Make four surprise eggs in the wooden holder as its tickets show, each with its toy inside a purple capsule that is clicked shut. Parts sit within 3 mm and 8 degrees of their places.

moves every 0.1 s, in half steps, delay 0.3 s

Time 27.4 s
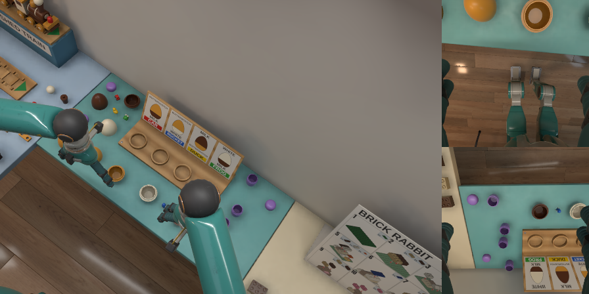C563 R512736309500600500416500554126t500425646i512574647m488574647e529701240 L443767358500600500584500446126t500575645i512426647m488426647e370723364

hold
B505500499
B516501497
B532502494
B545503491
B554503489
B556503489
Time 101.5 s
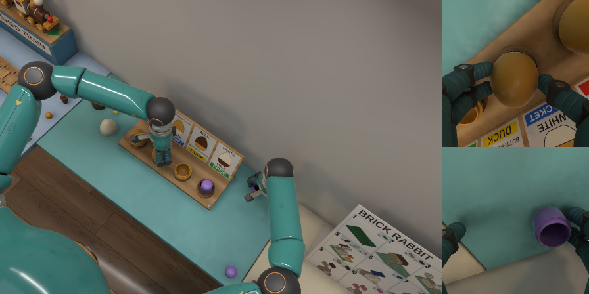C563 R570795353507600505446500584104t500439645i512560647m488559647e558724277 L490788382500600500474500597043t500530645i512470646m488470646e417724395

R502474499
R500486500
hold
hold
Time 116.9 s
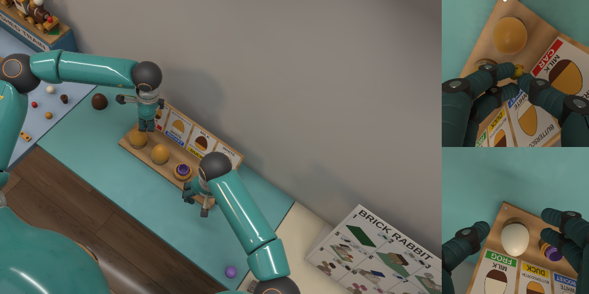C563 R524771340500600504401500511053t500465645i512534647m488534647e554711269 L482771395500600500508500600000t500511645i512492647m488497645e408720396

R545532415 L559512446499492498500
R542536418 L558518449500492500500
R540540423 L555522452500492500500
R538542429 L550524456500494500500
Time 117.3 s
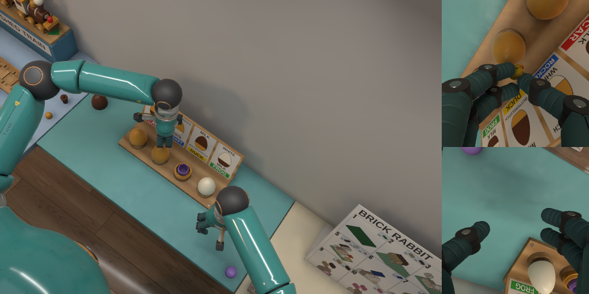C563 R535777318500600501401500511053t500465645i512534647m488534647e558719244 L496771382500600500500500600000t500511645i512492647m488497645e424720390

R529532447 L537522467499496498500
R517520466 L522516479499496498500
R507510485 L508508493
L502502499
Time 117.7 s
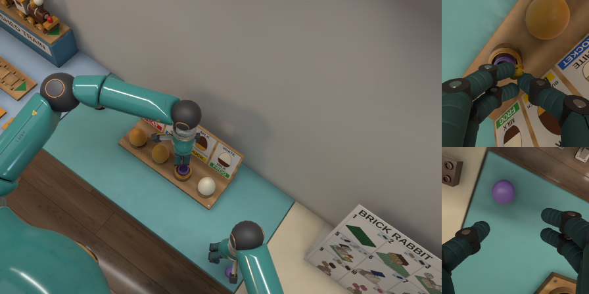C563 R544785302500600501401500511053t500465645i512534647m488534647e556727227 L508776371500600500495500600000t500511645i512492647m488497645e435722384

hold
hold
R501524502t500504500i500496500m500496500 L497514499
R503546503t500505500i500495500m500495500 L496528500
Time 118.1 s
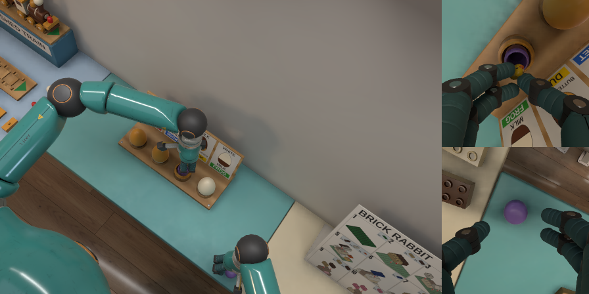C563 R545787299500600500401500511053t500465645i512534647m488534647e555728224 L510777370500600500493500600000t500511645i512492647m488497645e436722383

R503548501i500495500m500495500 L496530500
R500536500t500505500i500495500m500495500 L500522500
R498520501t500505500i500495500m500495500 L500514500
R498510501t500505500i500495500m500495500 L500510500
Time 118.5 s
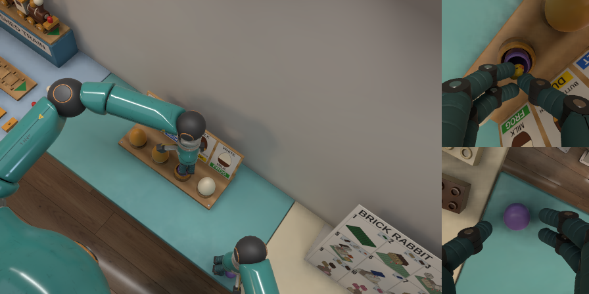C563 R546795299500600500401500511045t500469645i512530647m488530647e556728225 L509782370500600500494500600000t500511645i512492647m488497645e436724384

Rt500505500i500495500m500495500
Rt500505500i500495500m500495500
Rt500505500i500495500m500495500
Rt500504500i500495500m500495500
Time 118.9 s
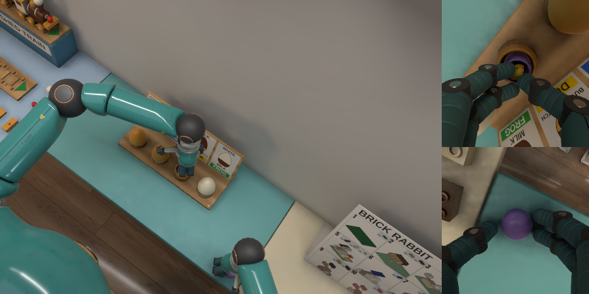C563 R546798299500600500401500511034t500474645i512525647m488525647e556728226 L509784370500600500494500600000t500511645i512492647m488497645e436726385

Rt500499500i500499500m500495500
Rt500503499i500497499m500498499
Rt500506498i500496498m500497498
Ri500497499m500498499
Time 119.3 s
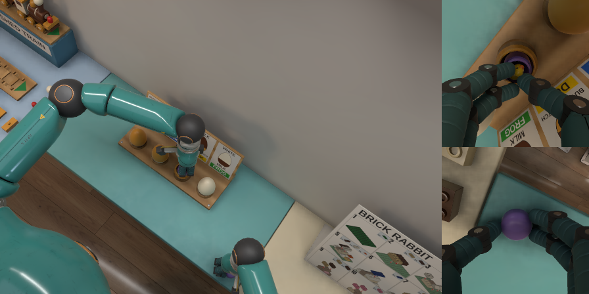C563 R546798299500600500401500511028t500477646i512521647m488521647e556728226 L509784370500600500494500600000t500511645i512492647m488497645e436726385

Ri500497499m500497499 Lt500497499i500505498
Lt500499500i500502499
Ri500496499 L497500499t500501500i500499500m500499500
Lt500502500i500498500m500497500
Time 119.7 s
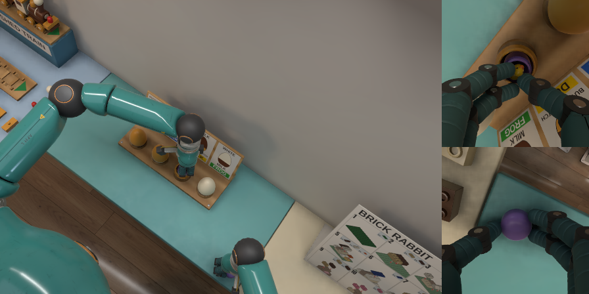C563 R546798299500600500401500511026t500478645i512521647m488521646e556728226 L509784370500600500494500600000t500511645i512492647m488497645e436725385

Rm500496499 Lt500503500i500497500m500496500
Lt500504500i500496500m500495500
Lt500508500i500492500m500489501
Lt500505500m500489502
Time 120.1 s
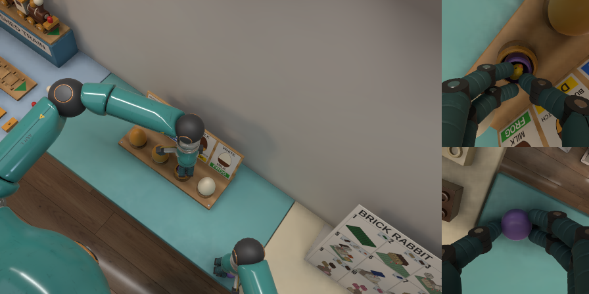C563 R546798299500600500401500511026t500478645i512521647m488521646e556728226 L509784369500600500494500600004t500513645i512490647m488495645e435725385

hold
R500498500t500507498i500495499m500495499 L500498500t500502500i500496500m500494501
R500488500t500509497i500494498m500494498 L500488500t500510500i500489499m500487500
R498474505i500493498 L495474504t500518500i500482500m500480500
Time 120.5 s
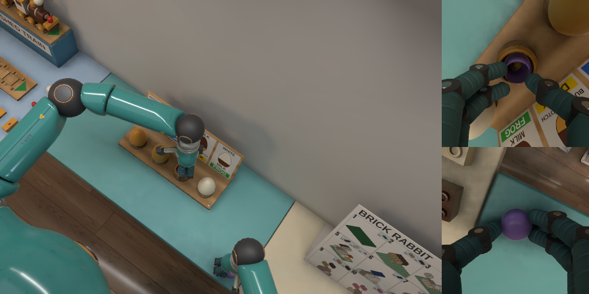C563 R546798299500600500401500511026t500478645i512521647m488521646e556728226 L509784369500600500494500600018t500519645i512483647m488486646e435725385

R487462524 L476458522t500522500i500478500m500477500
R475454548 L453450539
R465454566e511466577 L433456555500498500500e436472528
R458462577 L422466565501496502500e422478531
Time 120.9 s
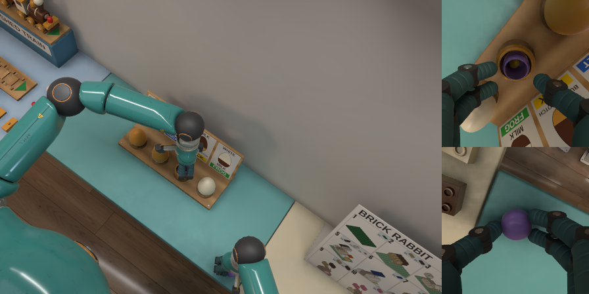C563 R545794300500600500401500511025t500478645i512521646m488520646e556728226 L508780370500600500494500600044t500531646i512470647m488470647e435724385

R456468582 L417478569e416490533
R456472582 L417486569500496500500e416498531
R455472585 L415494570500496500500e418500526
R453476586 L415500570
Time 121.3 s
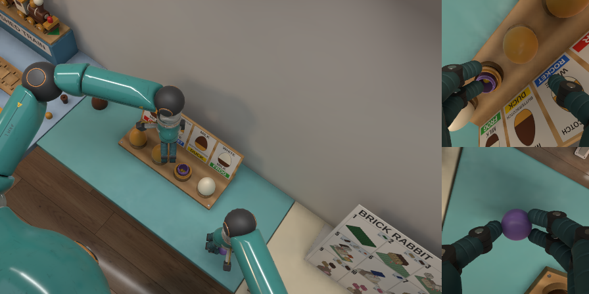C563 R536784317500600500401500511025t500478645i512521646m488520646e559720246 L491771384500600500492500600068t500543646i512458647m488458647e417719393

R455478585 L415504570501496502500
R455480585500500500500 L415510570
R455482585e467482591 L416516567500496500500
R455484585e460482589 L417520569500496500500
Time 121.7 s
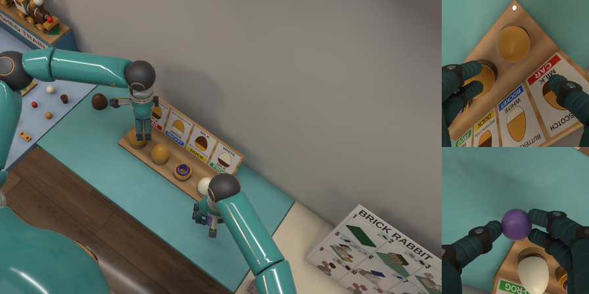C563 R526778335500600500401500511025t500478645i512521646m488520646e556714267 L473771400500600500489500599068t500543646i512458647m488458647e398720398

R453488588e457488586 L416526567499496503500
R453496588 L420530566501496502500
R456508582 L424536564
R461516574 L430536558500498500500
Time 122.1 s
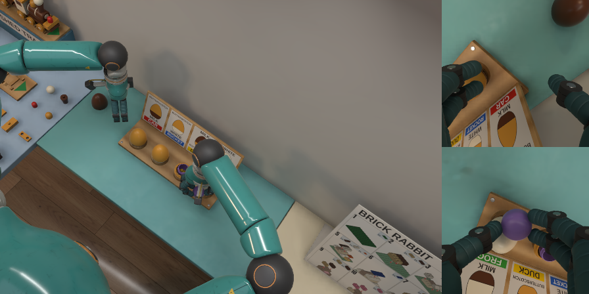C563 R518775352500600499401500511025t500478645i512521646m488520646e550711282 L457774413500600500487500599068t500543646i512458647m488458647e386722399

R474522550 L448528543
R486522526 L469518524500498500500
R495514510 L485508512
hold
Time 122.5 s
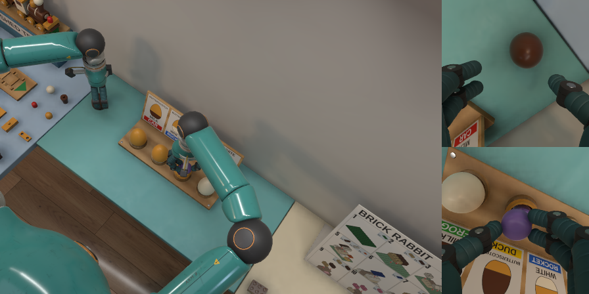C563 R508778370500600499401500511025t500478645i512521646m488520646e540714302 L440782427500600500485500599068t500543646i512458647m488458647e372727399

hold
hold
R501512497e500500500 L502536499t500495500i500505500m500505500
R503524497e502502499 L504570500e504516505
R502526499 L503570501t500495500i500505500m500505500
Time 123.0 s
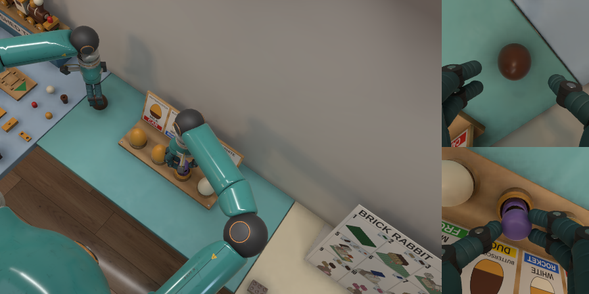C563 R507780371500600500401500511025t500478645i512521646m488520646e539715303 L439783429500600500484500599068t500543646i512458647m488458647e370728399

R502520499 L502544499t500495500i500505500m500505500
R500514500 L499524498t500495500i500505500m500505500
R500508500 Lt500495500i500505500m500505500
Lt500495500i500505500m500505500
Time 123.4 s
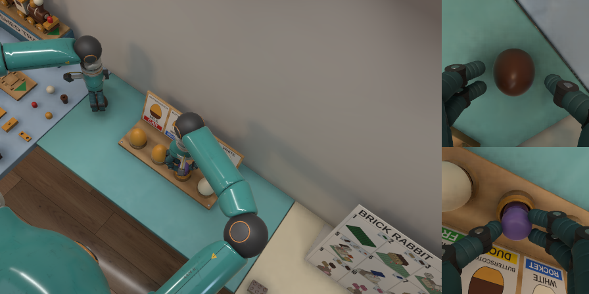C563 R508784371500600500401500511025t500478645i512521646m488520646e540716304 L439795429500600500484500599059t500539646i512462647m488463647e371731400

Lt500495500i500506500m500505500
Lt500495500i500506500m500505500
Lt500499500i500501500m500505500
Lt500496499i500502499m500502499
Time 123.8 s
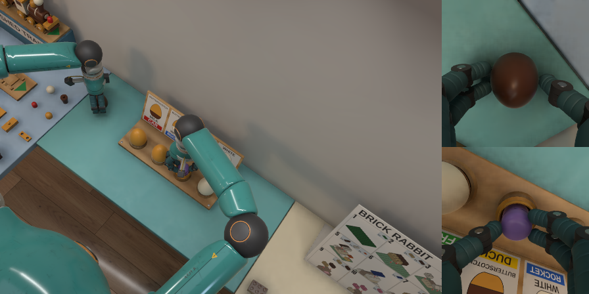C563 R508785371500600500401500511025t500478645i512521646m488520646e540717304 L439797429500600500484500599047t500532646i512469647m488469647e371732400

Lt500493498i500505499m500504499
R500504500t500511497i500491498m500492498 Lt500489497i500507498m500506498
R500510500t500518493i500486495m500486495 Lt500490498
R500518500t500523491i500482494m500483494 Li500508498m500507498
R500522500m500483494
R500524500 Lm500507499
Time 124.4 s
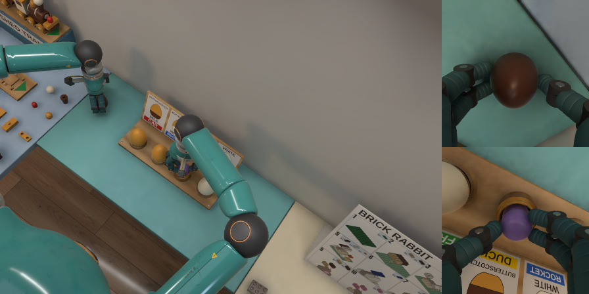C563 R508785371500600500401500511025t500479645i512520646m488520646e540717304 L439797429500600500484500599044t500531645i512470647m488470647e371732400

Ri500482494
hold
R500510500
R500500500
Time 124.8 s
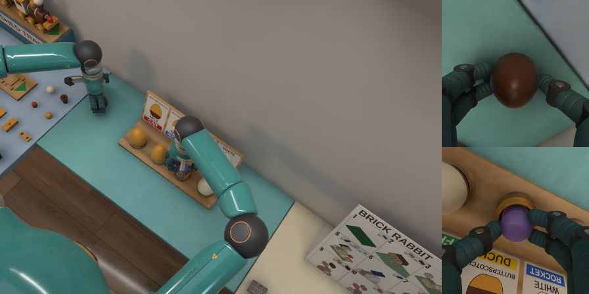C563 R508786371500600501401500511024t500479645i512520646m488519645e540717304 L439797428500600500484500599044t500531645i512470646m488470646e371732400

R500500500
hold
R500502500
hold
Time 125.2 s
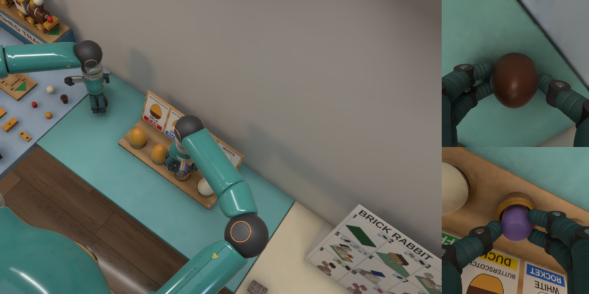C563 R508786371500600500401500511024t500479645i512520646m488520646e540717304 L439797429500600500484500599044t500531645i512470646m488470647e371732400

Rt500517494i500486496m500487496 L500498500
R500502500t500506498i500495499m500495499 L502488499
R500500500t500499500i500501500m500501500 L505474496
Rt500498500i500502500m500502500 L520456484
R500498500t500497500i500503500m500503500 L538442471
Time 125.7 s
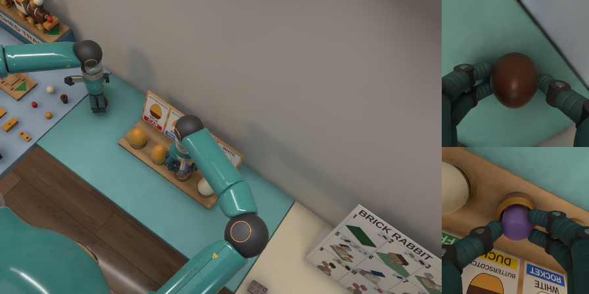C563 R508786371500600500401500511024t500479645i512520647m488520646e540717304 L439796429500600500484500599044t500531645i512470646m488470647e371731400

R500490500t500496500i500504500m500504500 L554440457
R501480497t500488500i500513500m500512500 L564444449
R507466489t500486500i500514500m500514500e501480485 L568452443e553472500
R511454479e506474475 L570456442
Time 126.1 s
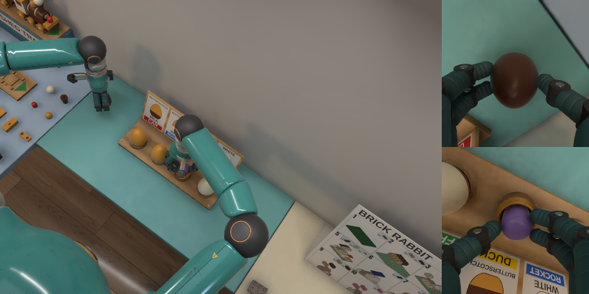C563 R508785371500600500401500511031t500475645i512524647m488523646e540717304 L446785423500600500484500599044t500531645i512470646m488470647e375728400

R519452465t500494500e514474463 L573460439
R523460453m500503500 L575466438
R529466445 L577472437
R530468444i500501500 L577476437
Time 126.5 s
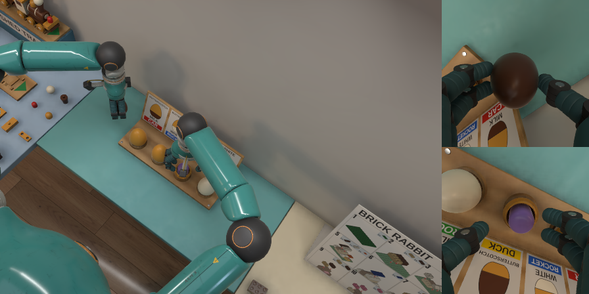C563 R510776366500600500401500511058t500462645i512537647m488536646e542712298 L461775410500600500484500599044t500531645i512470646m488470647e387722399

R530470442 L576480436
R530472442 L576486436
R529474440e520490439 L578492435
R531478440e518492438 L580496434
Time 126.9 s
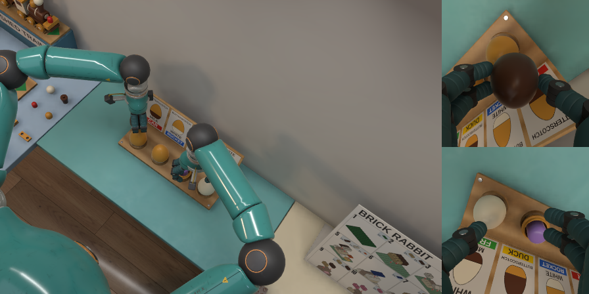C563 R516769354500600500401500511059t500461645i512537647m488538646e548710286 L477769396500600500484500599044t500531645i512470646m488470647e403719397

R531482440e518498438 L578506435
R532484441e518504438 L575516438
R530488442 L570528442
R529496445 L562536449
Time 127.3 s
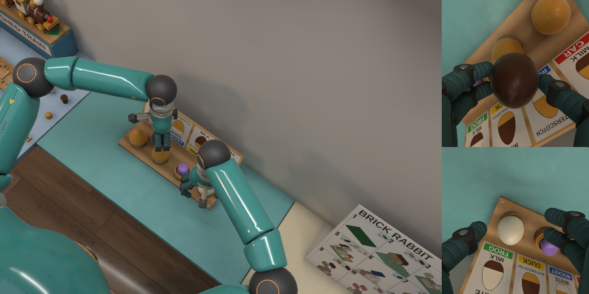C563 R523764341500600500401500511059t500461645i512538647m488538646e552709272 L494769382499600500484500599044t500531645i512470646m488470647e421718391

R521502458 L543538465
R513506476 L523530481
R505506490 L508518493
hold
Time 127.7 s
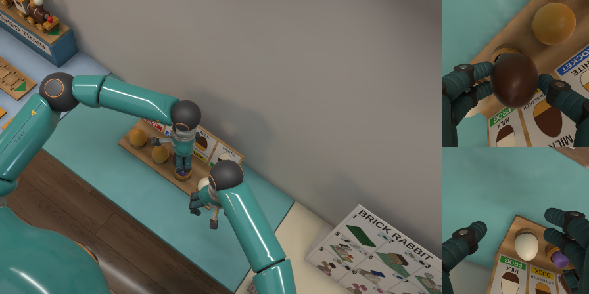C563 R529763330500600501401500511059t500461645i512538647m488538646e555711260 L507775371499600500484500599044t500531645i512470646m488470647e434721384

hold
hold
L498522501
L498544501
L500548500
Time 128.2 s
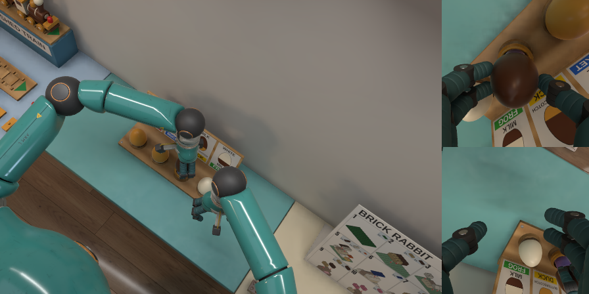C563 R529764328500600500401500511059t500461645i512538647m488538646e556711258 L508778370500600500484500599044t500531645i512470646m488470647e435722384

L500538500
L500524500
L500514500
L500508500
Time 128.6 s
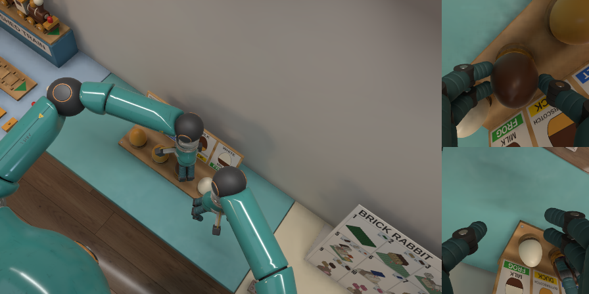C563 R529764328500600500401500511059t500461645i512538647m488538646e556711258 L508786370500600500484500599044t500531645i512470646m488470647e435726386

hold
L500504500500500500500
hold
hold
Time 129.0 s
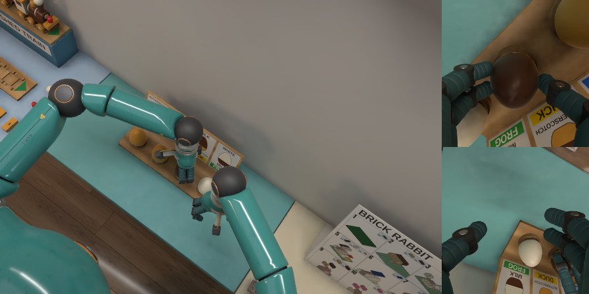C563 R529763328500600500401500511059t500461645i512538647m488538646e555711258 L508788370500600500484500599044t500531645i512470646m488470646e435727386

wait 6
Li500506499
Lt500496499i500503499m500503499
Lt500501500i500499500m500499500
L500502500t500502500i500499500m500498500
L500498500t500503500i500497500m500497500
L500488500t500504500i500496500m500496500
L497472497t500506500i500493500m500494500
L488448490i500495500e489462493
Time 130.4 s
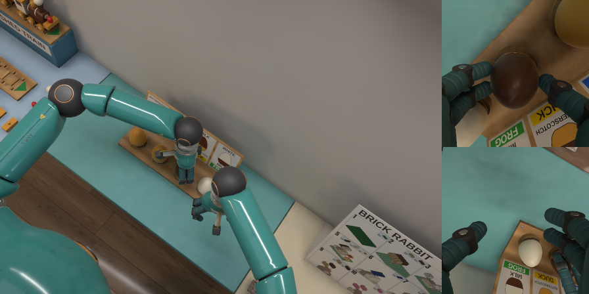C563 R529764328500600500401500511059t500461645i512538647m488538646e555711258 L508788370500600500484500599048t500533645i512468646m488468646e435727386

L476428481m500496500e479454495
L463422469e470452498
L451426459
L444434452
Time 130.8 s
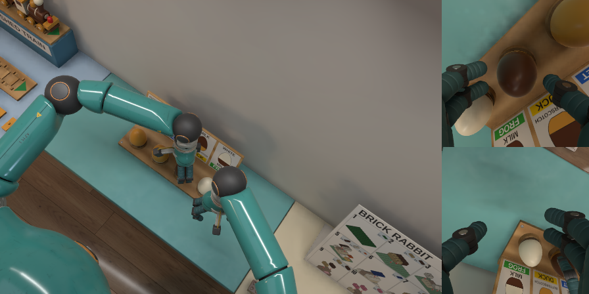C563 R529763328500600500401500511059t500461645i512538647m488538646e555711258 L506780369500600500484500599058t500538645i512463646m488464646e434723385

L443448451
L456474461
L471496474
L487504488
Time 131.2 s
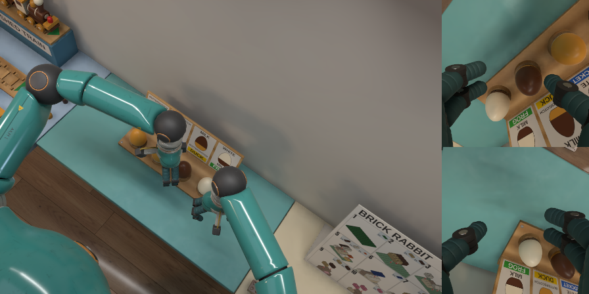C563 R529764328500600500401500511059t500461645i512538647m488538646e555711258 L494764358500600501484499599059t500539645i512463646m488462646e424711385

hold
hold
hold
hold
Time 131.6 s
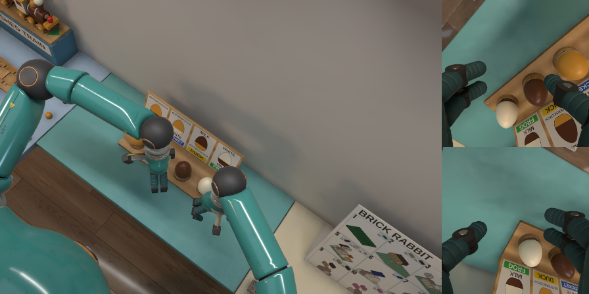C563 R529764328500600500401500511059t500461645i512538647m488538646e555711258 L490763355500600500484500599059t500539645i512463646m488462646e422710386

hold
hold
hold
hold
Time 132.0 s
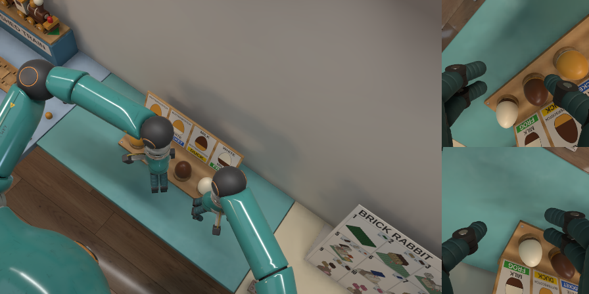C563 R529764328500600500401500511059t500461645i512538647m488538646e555711258 L490763355500600500484500599059t500539645i512463646m488462646e422710386

hold
hold
hold
hold
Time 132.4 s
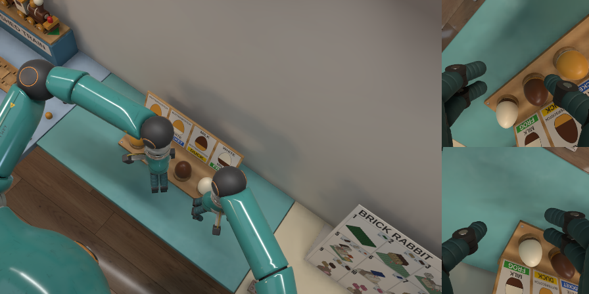C563 R529764328500600500401500511059t500461645i512538647m488538646e555711258 L490763355500600500484500599059t500539645i512463646m488462646e422710386

done
